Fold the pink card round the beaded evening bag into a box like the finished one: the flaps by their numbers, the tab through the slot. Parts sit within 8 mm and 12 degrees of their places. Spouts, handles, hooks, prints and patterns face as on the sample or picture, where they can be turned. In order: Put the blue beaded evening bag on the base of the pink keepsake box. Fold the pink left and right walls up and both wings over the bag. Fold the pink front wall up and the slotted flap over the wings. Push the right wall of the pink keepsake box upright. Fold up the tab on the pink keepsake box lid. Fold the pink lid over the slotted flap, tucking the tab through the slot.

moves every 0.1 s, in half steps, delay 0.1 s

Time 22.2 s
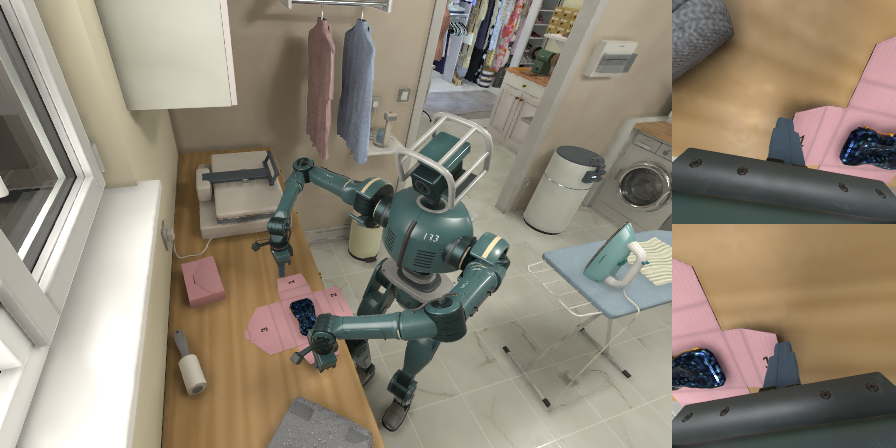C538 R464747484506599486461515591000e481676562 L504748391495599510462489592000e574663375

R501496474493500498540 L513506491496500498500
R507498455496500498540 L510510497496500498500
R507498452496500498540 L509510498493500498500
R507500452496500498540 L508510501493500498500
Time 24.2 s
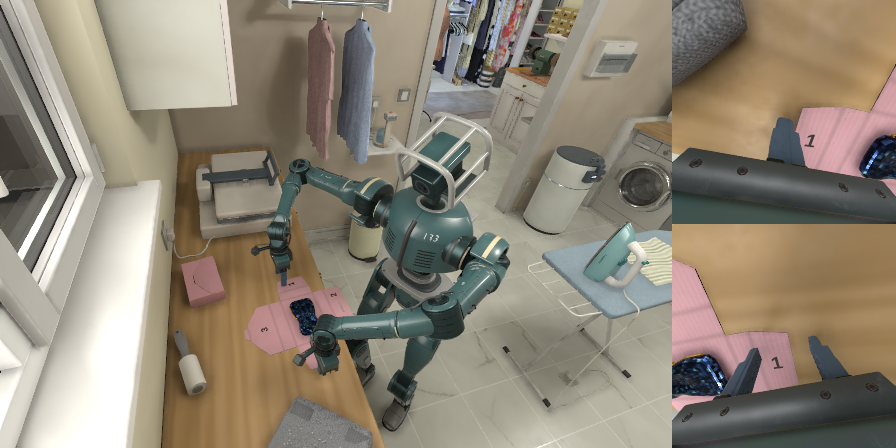C538 R464750481503600493461508592056e477675556 L506752390499600501461499592000e572663376

R496512528511500505460
R496510528511500505460 L496504498497500500500
R499506518507500502462
hold
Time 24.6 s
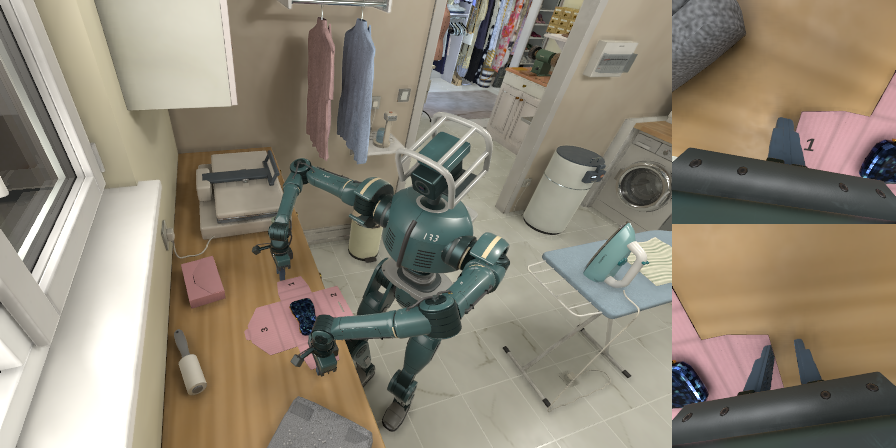C538 R463752486500600499461501592024e477675557 L505753389500600500461500592000e571664377

hold
hold
R500510497504500502500 L498506501496500498500
R501518494505500504500 L498514501493500498500
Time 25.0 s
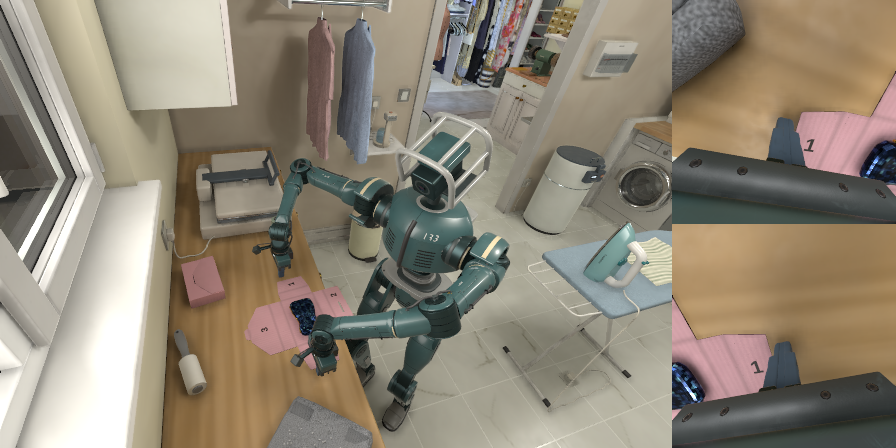C538 R463753487500600500461500592000e478676557 L505753389500600499461500592000e571664377

R503516490505500504500 L498514507
R505506489 L496506508
R507504485 L493504515
R505502484 L493502518e487498512
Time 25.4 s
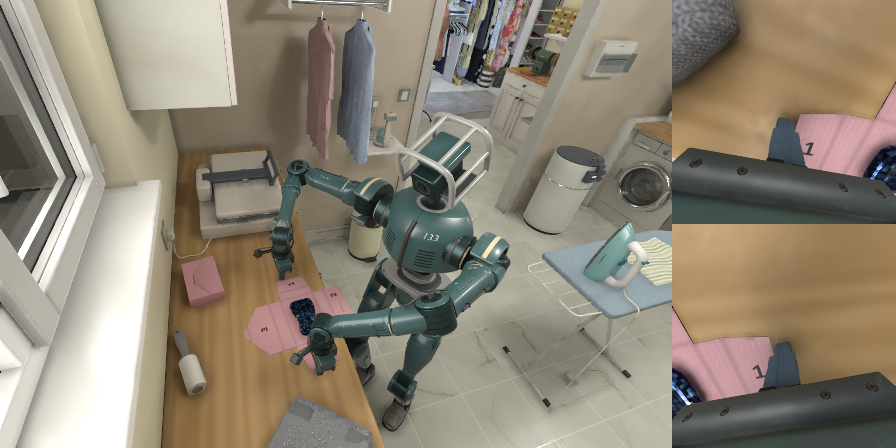C538 R464755485498600504461496592000e475675553 L504754391501600496461504592000e568664379

R505498486495500496500 L495498514506500501500
R504490492492500496500 L498490507510500503500
R503480490486500495500 L497480510512500506500
R505474489485500493500 L495474511512500506500
